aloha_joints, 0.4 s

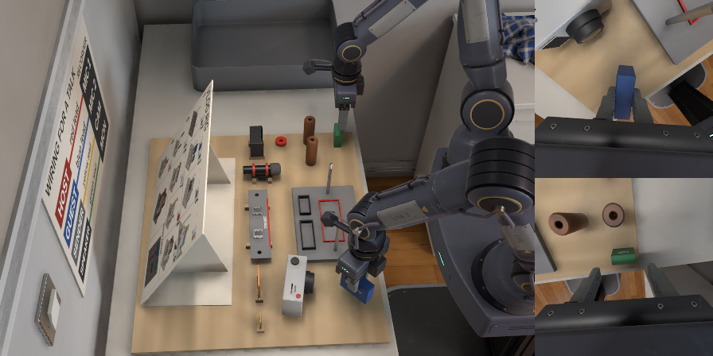R joints 19 14 -1 119 -28 43 4, 353 -341 111, 0 0 -100, -6 -100 0, 70. L joints -20 32 -4 121 -30 36 -4, 371 118 78, 0 0 -100, -72 -69 0, 23. Torso joints 513. Base. Camera 597 826 1263, -3 -64 -77, -100 5 0
[-0.343, 0.567, -0.067, 2.107, -0.527, 0.637, -0.073, 0.21, 0.327, 0.246, -0.023, 2.080, -0.489, 0.753, 0.065, 0.64, 0.513, 0.000, 0.000, 0.000]

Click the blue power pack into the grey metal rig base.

[-0.383, 0.408, 0.044, 1.966, -0.422, 0.957, -0.210, 0.00, 0.327, 0.247, -0.023, 2.079, -0.489, 0.753, 0.065, 0.64, 0.513, 0.000, 0.000, 0.000]
